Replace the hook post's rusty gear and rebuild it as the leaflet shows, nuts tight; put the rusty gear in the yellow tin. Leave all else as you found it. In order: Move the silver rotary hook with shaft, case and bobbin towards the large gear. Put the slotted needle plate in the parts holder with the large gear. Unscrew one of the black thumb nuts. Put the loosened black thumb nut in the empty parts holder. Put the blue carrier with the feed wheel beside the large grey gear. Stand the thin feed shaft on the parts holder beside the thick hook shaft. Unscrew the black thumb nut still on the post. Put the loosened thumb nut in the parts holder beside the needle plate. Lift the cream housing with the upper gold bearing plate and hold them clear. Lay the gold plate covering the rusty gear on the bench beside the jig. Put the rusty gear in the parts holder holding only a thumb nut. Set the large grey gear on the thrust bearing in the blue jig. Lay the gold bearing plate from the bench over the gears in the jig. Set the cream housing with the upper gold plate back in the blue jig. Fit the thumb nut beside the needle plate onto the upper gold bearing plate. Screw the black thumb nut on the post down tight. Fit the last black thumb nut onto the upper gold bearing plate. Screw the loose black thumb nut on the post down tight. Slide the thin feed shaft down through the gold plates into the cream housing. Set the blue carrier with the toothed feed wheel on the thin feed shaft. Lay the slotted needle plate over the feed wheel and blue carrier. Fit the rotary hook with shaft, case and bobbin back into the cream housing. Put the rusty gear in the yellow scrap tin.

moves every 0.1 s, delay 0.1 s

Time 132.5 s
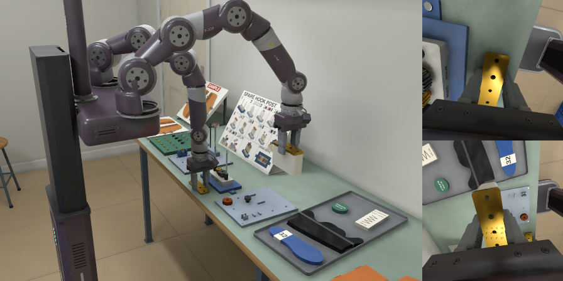C522 R563622546501600501413501451039e513515537 L489683598499600500412499452039e475558599

hold
hold
hold
hold
L499492500
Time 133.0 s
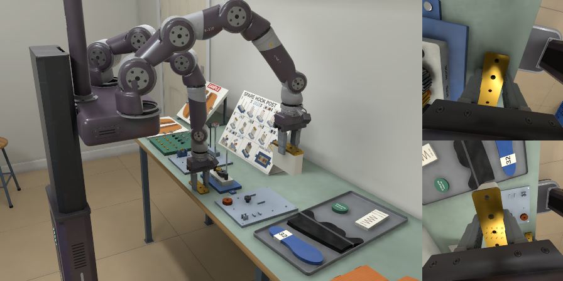C522 R563622546501600501413501451039e513515537 L489683598499600500412499452039e475558599

L500482501
L503469502
L504458503
L507451504
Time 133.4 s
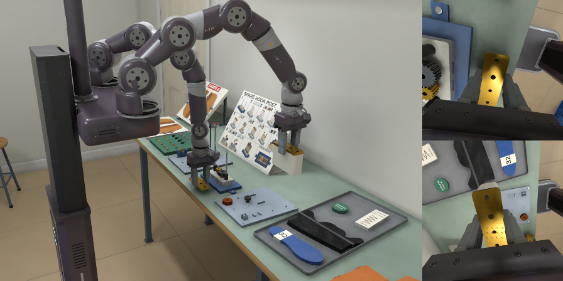C522 R563622547501600501413501451039e513515537 L490675598500600499412499452039e474547600

L510449506
L511448507
L513447508
L515449509
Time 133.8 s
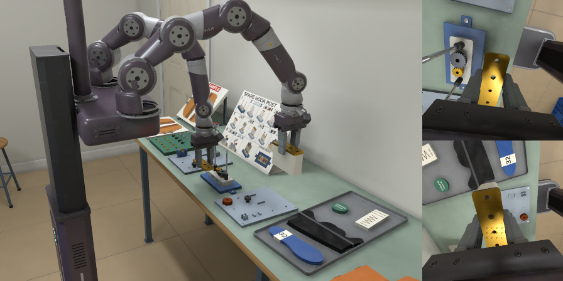C522 R563622546501600501413501451039e513515537 L494654601500600499412499452039e470529603

L518455511
L527470515
L533486518
L526500516
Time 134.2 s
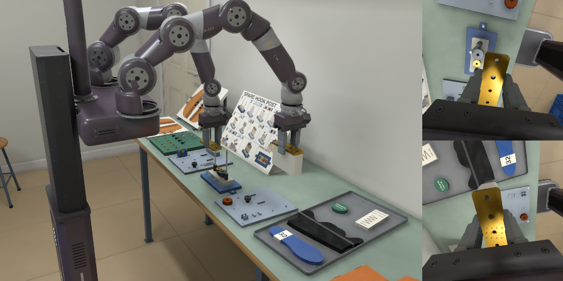C522 R563622546501600501413501451039e513515537 L504639606499600499412499452039e470522607

L515505510
L505504504
hold
hold
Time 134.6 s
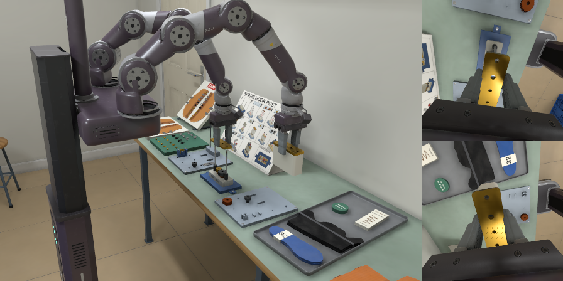C522 R563622547501600501413501451039e513515537 L511641609499600500412499452039e472526609

hold
hold
hold
L499503501
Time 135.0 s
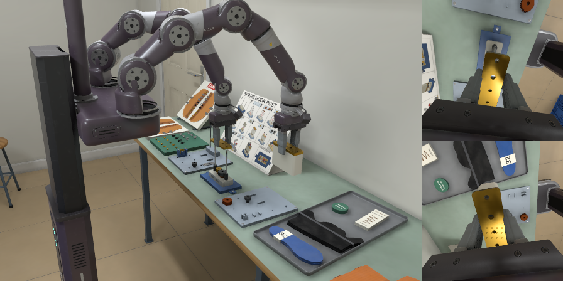C522 R563622546501600501413501451039e513515537 L510641609499600500412499452039e472526608

L498508500
L498512500
L498512500500500499500
L498510501
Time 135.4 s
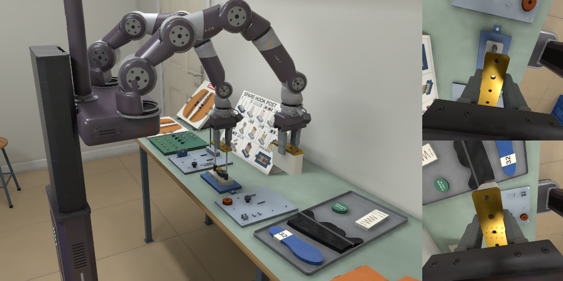C522 R563622546501600501413501451039e513515537 L510645609499600500412499452039e473530608

L498506501
hold
hold
hold
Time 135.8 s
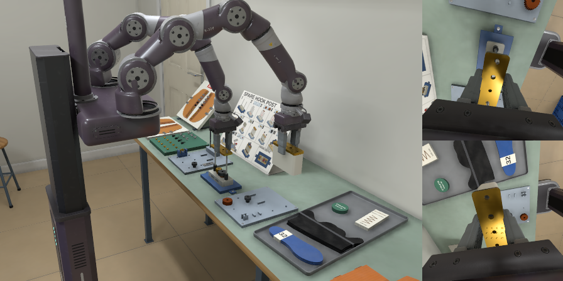C522 R563622546501600501413501451039e513515537 L511647609500600500412500452039e474531608

L499500500
L500499499
hold
L499499500
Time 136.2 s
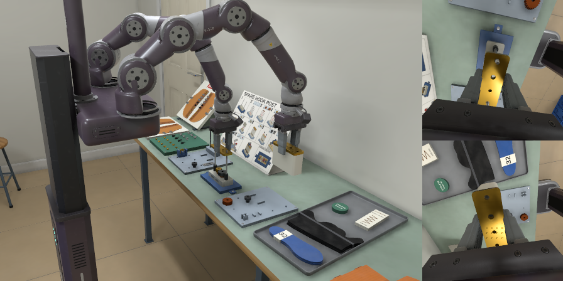C522 R563622547501600501413501451039e513516537 L511647609499600500412499452039e474531608

hold
L498499501
L497499501
hold
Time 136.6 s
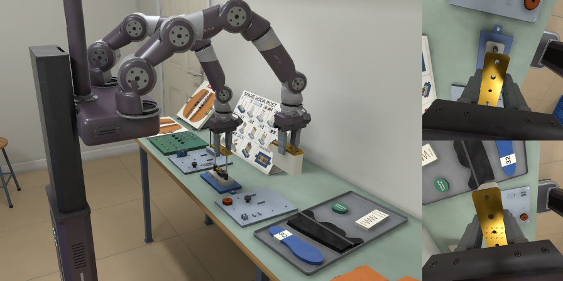C522 R563622546501600501413501451039e513516537 L511647609499600500412500452039e473531608

L496499501
L496499501
L496499501
hold
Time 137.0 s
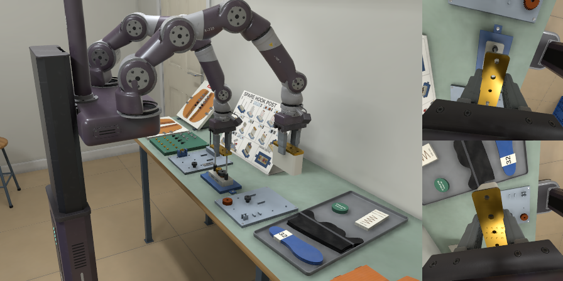C522 R563622546501600501413501451039e513515537 L510647609500600499412500452039e473531609

L498498501
L499498500
L499499500
hold
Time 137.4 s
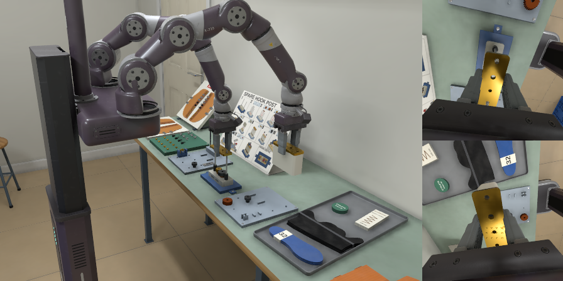C522 R563622547501600501413501451039e513515537 L510648609500600500412499452039e473531609

hold
hold
L498507500
L498516501
L498525501
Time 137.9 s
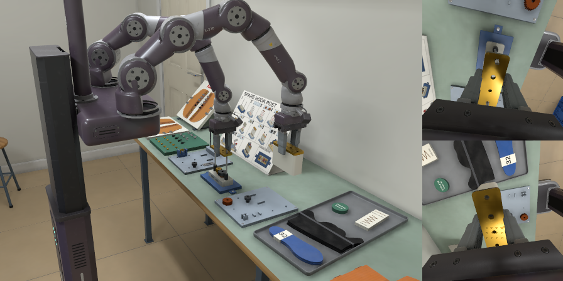C522 R563622546501600501413501451039e513515537 L510650609500600500412499452039e474534609

L498529501
L498531500
L498528500
L498520500
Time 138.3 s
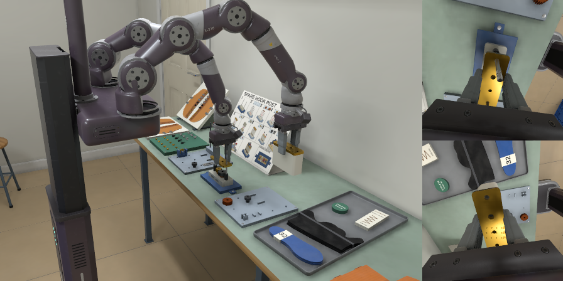C522 R563622546501600501413501451039e513515537 L511663609499600500412499452039e477546609

L498511501
L498504501
L498501500500500500513
L498500500
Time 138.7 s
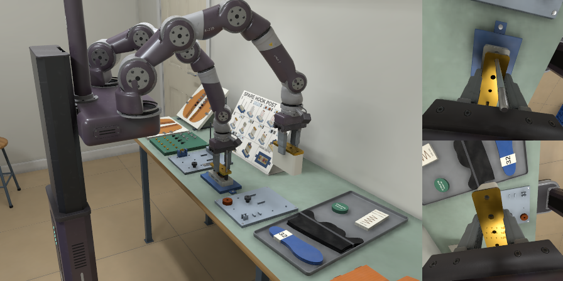C522 R563622546501600501413501451039e513515537 L510668609499600500412499452039e477549609

hold
hold
hold
hold
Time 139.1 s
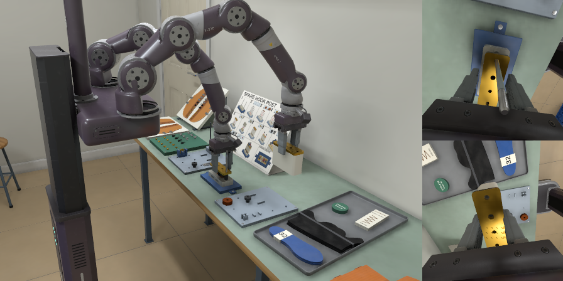C522 R563622546501600501413501451039e513515537 L510668609499600500412499452052e477550609

L497490500
R497495502 L494482498
R493495507 L480482490
R487496514 L462489483
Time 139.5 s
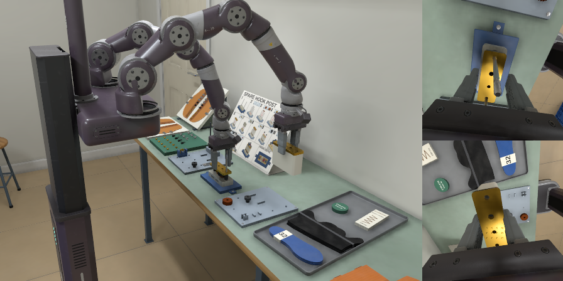C522 R562622548501600501413501451039e513515538 L507663607499600500412499452052e476543607

R478496524 L451495487500498500500
R470496533 L449498499500497500500
R466496540 L456500522500494500500
R465496543 L467501543500492500500
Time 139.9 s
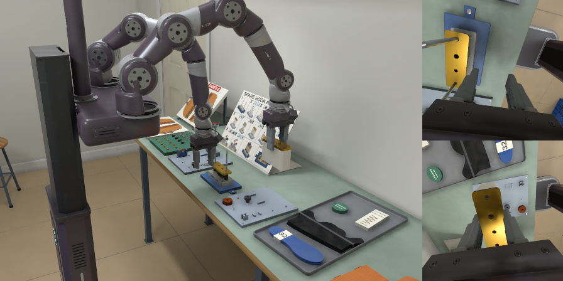C522 R552622560501600501413501451039e508512546 L488662607500600500415500448052e472537607

R464497544500500501500 L473502553500488501500
R464497543e492496514 L476504554500484501500e487503544
R465496542e484496527 L485506549500475500500e486508540
R463496542499500500500e482497528 L493508544501465500490e489511536
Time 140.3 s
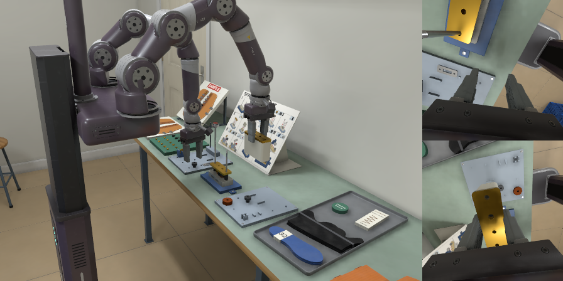C522 R537623578500600501413500451039e501509557 L479664628500600499430499429052e467538625

R464496541e480498527 L500509537501461500500
R464497542 L504510530501462500500
R464498543 L506510521501471500500
R465498542 L503510512500482500500
